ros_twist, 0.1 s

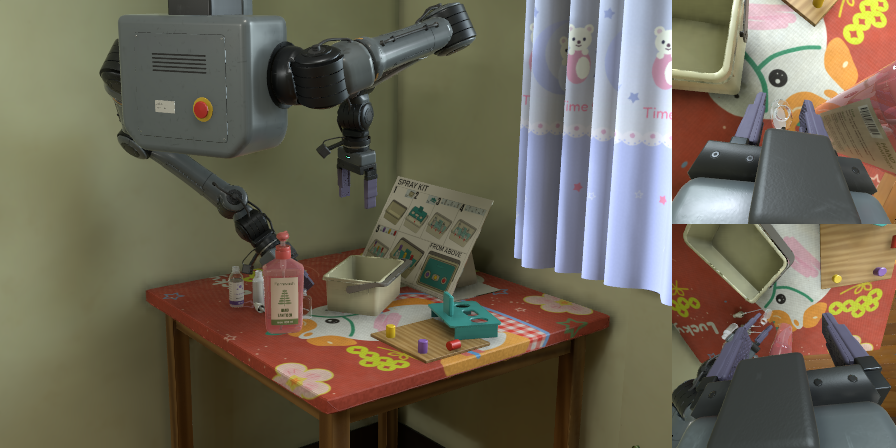R 422 -119 328, 13 4 -99, -42 -90 -9, 94. L 393 20 83, 6 -71 -70, -100 -9 0, 46. Base. Camera -1533 -1182 815, 84 48 -24, 50 -87 0

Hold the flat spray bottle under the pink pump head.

right_twist: {linear: {x: 0.000, y: 0.000, z: 0.000}, angular: {x: 0.00, y: 0.00, z: 0.00}}
right_gripper: {position: 0.094}
left_twist: {linear: {x: 0.000, y: -0.005, z: 0.000}, angular: {x: 0.03, y: 0.01, z: -0.01}}
left_gripper: {position: 0.006}
cmd_vel: {linear: {x: 0.000, y: 0.000}, angular: {z: 0.00}}
